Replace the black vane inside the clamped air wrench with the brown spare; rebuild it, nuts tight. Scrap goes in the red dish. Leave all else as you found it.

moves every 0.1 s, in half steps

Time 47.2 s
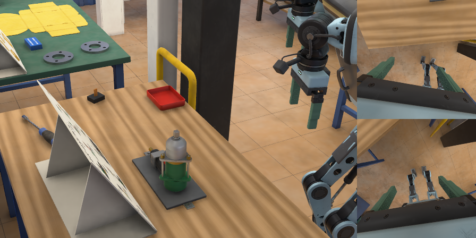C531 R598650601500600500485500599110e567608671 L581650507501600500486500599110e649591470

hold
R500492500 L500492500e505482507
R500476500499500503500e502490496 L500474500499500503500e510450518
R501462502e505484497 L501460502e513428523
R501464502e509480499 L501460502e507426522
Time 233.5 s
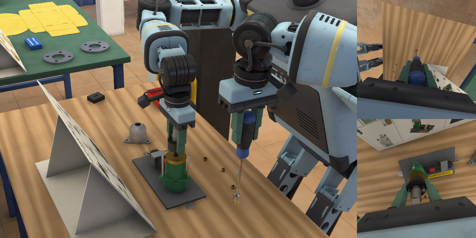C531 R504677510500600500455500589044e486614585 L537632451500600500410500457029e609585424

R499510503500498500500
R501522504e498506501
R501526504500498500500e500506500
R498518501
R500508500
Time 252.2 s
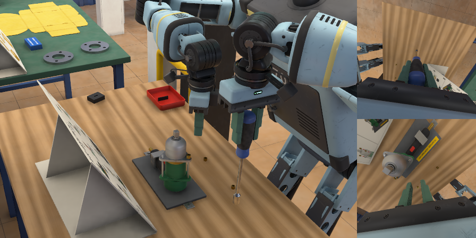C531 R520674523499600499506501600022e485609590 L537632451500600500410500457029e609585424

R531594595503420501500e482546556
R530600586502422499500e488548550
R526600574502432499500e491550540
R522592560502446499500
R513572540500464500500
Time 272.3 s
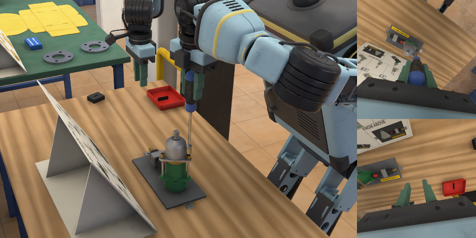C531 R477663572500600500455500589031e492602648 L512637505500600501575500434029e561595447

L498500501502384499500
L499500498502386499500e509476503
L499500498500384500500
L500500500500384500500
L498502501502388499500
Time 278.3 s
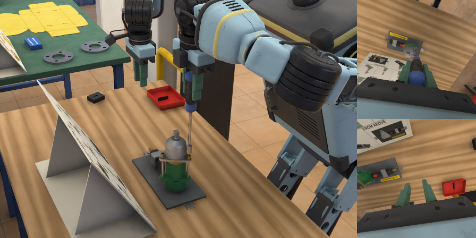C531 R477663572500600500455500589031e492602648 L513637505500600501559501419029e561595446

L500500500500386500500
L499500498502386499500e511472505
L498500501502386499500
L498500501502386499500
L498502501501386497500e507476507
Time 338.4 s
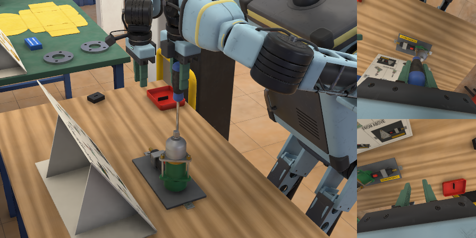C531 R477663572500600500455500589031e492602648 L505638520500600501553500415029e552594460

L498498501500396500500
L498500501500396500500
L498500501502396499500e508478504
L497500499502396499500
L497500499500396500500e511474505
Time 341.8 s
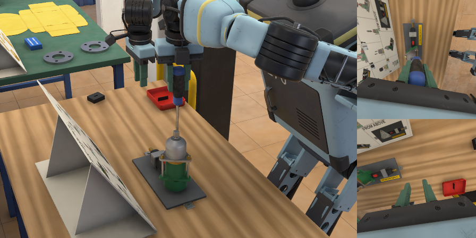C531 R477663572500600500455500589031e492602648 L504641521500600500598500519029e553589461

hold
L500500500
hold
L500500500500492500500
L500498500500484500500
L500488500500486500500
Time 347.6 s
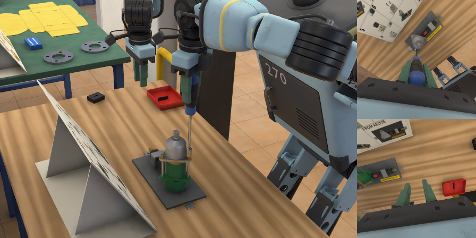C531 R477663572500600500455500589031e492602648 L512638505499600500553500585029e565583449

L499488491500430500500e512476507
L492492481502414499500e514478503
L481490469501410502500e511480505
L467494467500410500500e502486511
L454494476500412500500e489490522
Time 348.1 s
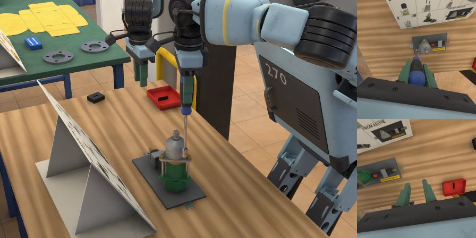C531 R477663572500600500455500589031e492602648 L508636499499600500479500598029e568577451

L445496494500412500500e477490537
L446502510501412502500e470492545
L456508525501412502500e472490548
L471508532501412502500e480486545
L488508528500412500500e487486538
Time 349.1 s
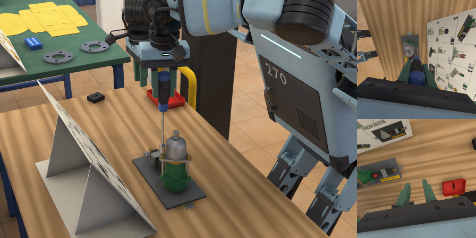C531 R477662572500600500455500589031e492602648 L495637506500600500402500481029e561572467

L500502500500498500500
hold
hold
hold
hold
L500504500
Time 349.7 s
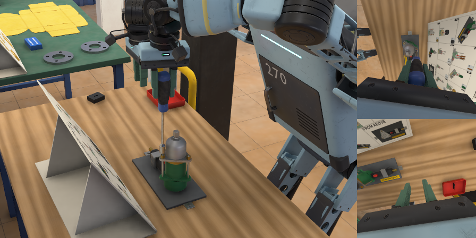C531 R477663572500600500455500589031e492602648 L495638506500600500402500480029e561572467

L500510500
L500514500
L499516498499506498500
L498512501499538498500
L498512501500574500500
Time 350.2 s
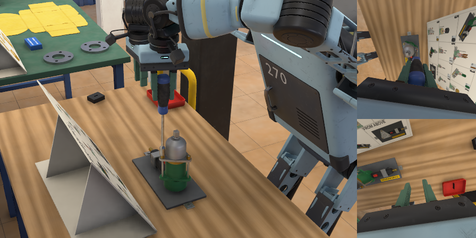C531 R477663572500600500455500589031e492602648 L495639506500600499400500491029e560574466

L497512499500590500500e491524484
L498512497500586500500e493522486
L498512497500554500500e496514491
L497512499500522500500e495510496
L497512499
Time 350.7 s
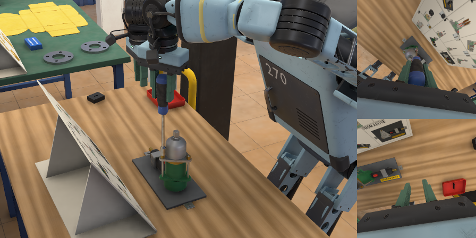C531 R477663572500600500455500589031e492602648 L495639506500600500411500547029e559578463

hold
L499512498498508501500
L497512499498540501500
L496512498500574500500
L497512499500590500500e494522487
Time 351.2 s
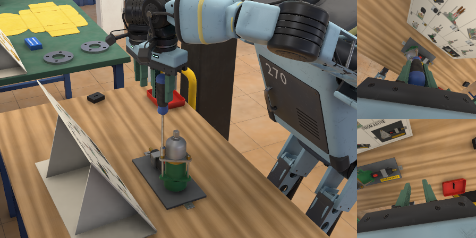C531 R477663572500600500455500589031e492602648 L495639506500600499428501570029e558580462

L498512501500586500500e495520489
L499512503500554500500e495514493
L500512500500520500500e497510495
Le501502497
hold
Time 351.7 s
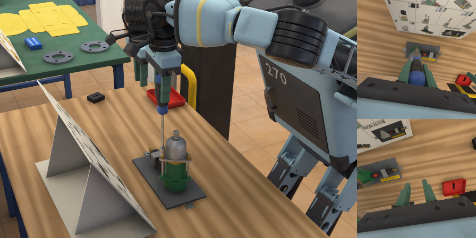C531 R477663572500600500455500589031e492602648 L495639506499600499462500593029e557582461

hold
L500512500500540500500
L500512500500578500500
L498512501500594500500e492524491
L498512501500588500500e492518496
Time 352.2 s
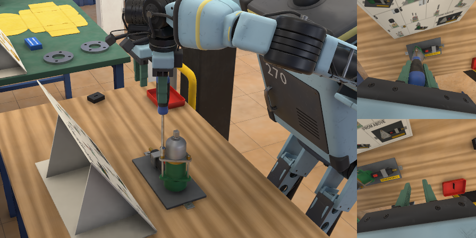C531 R477663572500600500455500589031e492602648 L495639506499600500507500600029e556585459

L498512501500556500500
hold
hold
hold
hold
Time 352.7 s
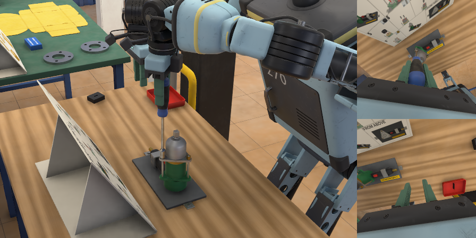C531 R477663572500600500455500589031e492602648 L495641506500600500531500595029e556587459

L499498503500540500500
L499498503498578501500
L501498502500594500500e497514495
L501498502500588500500
L500498500500556500500
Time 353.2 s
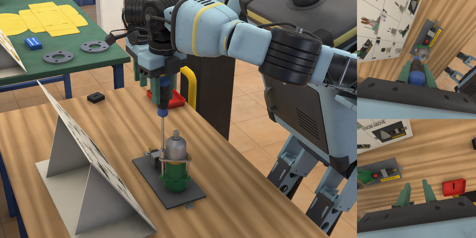C531 R477663572500600500455500589031e492602648 L495641507500600500579500561029e555590458

L500498500500522500500
hold
hold
L500498500500492500500
L500494500500482500500
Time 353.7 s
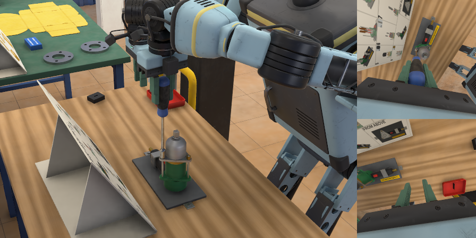C531 R477663572500600500455500589031e492602648 L495641506500600501583500556029e554591458

L500484500500486500500
L500478500500490500500
L497482502500474500500e501482512
L492490506500452500500e500482514
L487494516500440500500e496484522
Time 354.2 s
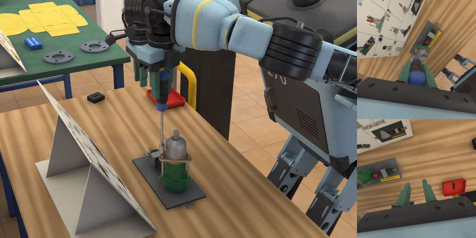C531 R477663572500600500455500589031e492602648 L494637507500600500566500575029e555587460

L483492528500438500500
L489494541500440500500
L503492551500440500500
L522498550500438500500
L538502542500438500500e511472509
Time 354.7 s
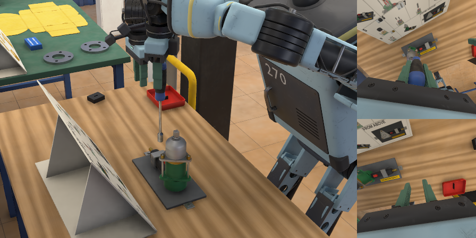C531 R477663572500600500455500589031e492602648 L494636518500600500514500599029e553584468

L546506524501438502500e523466494
L543508507501440502500
L534508496502440499500
L520502494502438499500
L508502494502438499500e511482502
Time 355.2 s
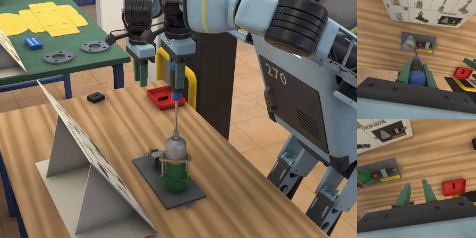C531 R477663572500600500455500589031e492602648 L503637520499600500458500591029e558577466

L503500498500444500500e510480508
L502500499499466498500
L500498500500488500500
hold
L500500500500500500500
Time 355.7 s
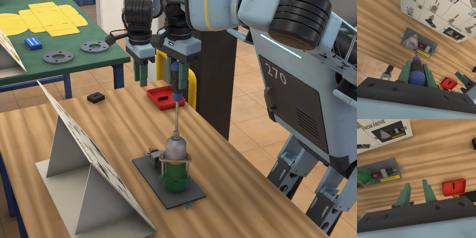C531 R477663572500600500455500589031e492602648 L504638520500600500435500576029e559575467

hold
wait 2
L502504499500504500500
L503508501500508500500
L503512501
L500514500500506500500
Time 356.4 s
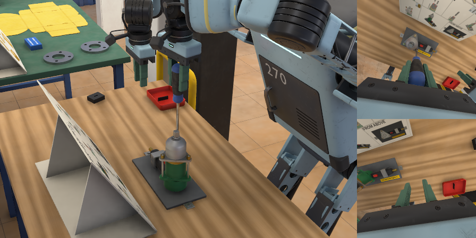C531 R477663572500600500455500589031e492602648 L504639520500600500438500578029e559576466

L498510501500530500500
L498512501500560500500
L497512499500572500500e492522488
L499512498500570500500e495518489
L500512500500544500500
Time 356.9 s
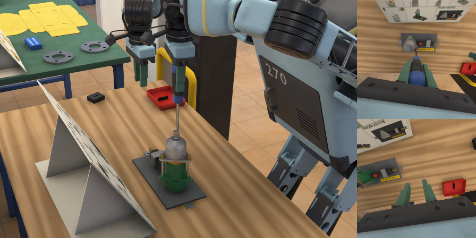C531 R477663572500600500455500589031e492602648 L504639520500600499481501598029e557579464

L500512500500518500500
hold
hold
L499512498500532500500
L499512498500562500500
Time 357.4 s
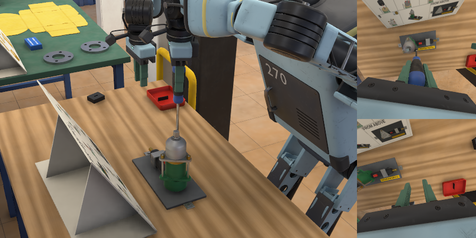C531 R477663572500600500455500589031e492602648 L504639520499600499497501600029e557580464

L500512500500574500500e492522491
L500512500499570498500e494516495
L499504503500544500500
L501498502
L501498502500508500500
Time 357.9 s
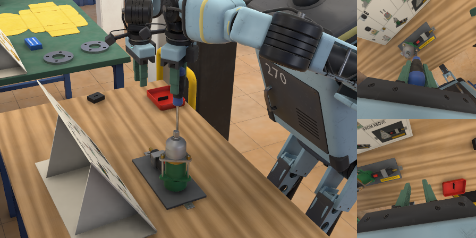C531 R477663572500600500455500589031e492602648 L504641520499600500541500591029e555584462

L500498500500506500500
hold
L501498502500510500500
L501498502500546500500
L503498501500578500500
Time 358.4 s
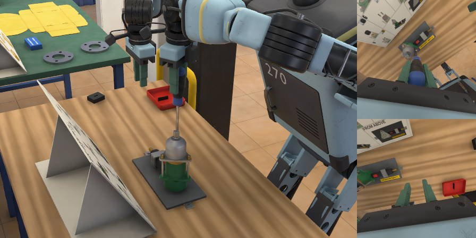C531 R477663572500600500455500589031e492602648 L504641520499600500547500588029e555585462

L503498501500560500500
hold
hold
L503498501500506500500
hold
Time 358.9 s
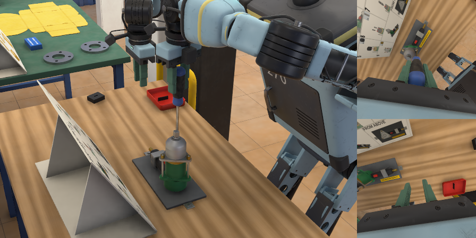C531 R477663572500600500455500589031e492602648 L504641520499600500572500569029e554588461

L503498501500512500500e503494501
L503498501500546500500
L503498501500578500500
L503498501500562500500
hold
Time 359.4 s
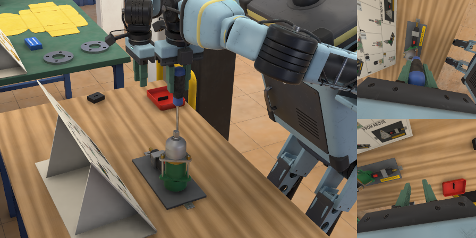C531 R477663572500600500455500589031e492602648 L504641520500600501592500539029e553590461

hold
hold
L503498501500494500500
L501496502500484500500e504490502
L500486500500486500500
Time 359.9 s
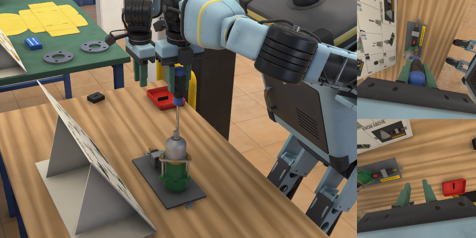C531 R477663572500600500455500589031e492602648 L504641521499600500591501542029e554589461

L500478500500490500500
L504480502500474500500
L507488503500452500500
L518492502500442500500e515476497
L532492497502440499500e524470489
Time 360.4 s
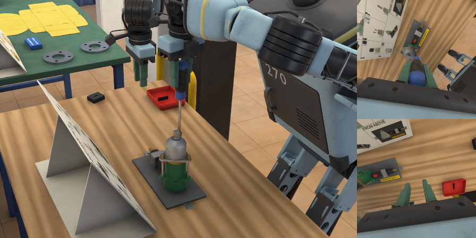C531 R477663572500600500455500589031e492602648 L506637521499600500573501569029e556585461

L543490485502442499500
L543492471500442500500
L532498454500442500500
L518502444502440499500
L498506448502440499500e528492474
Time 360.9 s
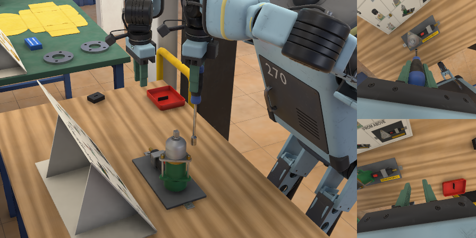C531 R477663572500600500455500589031e492602648 L515636512499600500525500597029e565580452

L485508457499442498500e518488490
L484506472499442498500
L484506484500442500500
L490502492499442503500
L498500497498446501500
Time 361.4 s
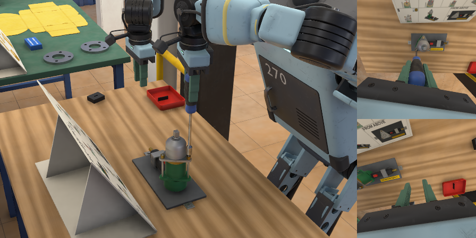C531 R477663572500600500455500589031e492602648 L512638505499600500470500595029e567578451

L501498502500466500500e503488508
hold
L500500500
hold
hold
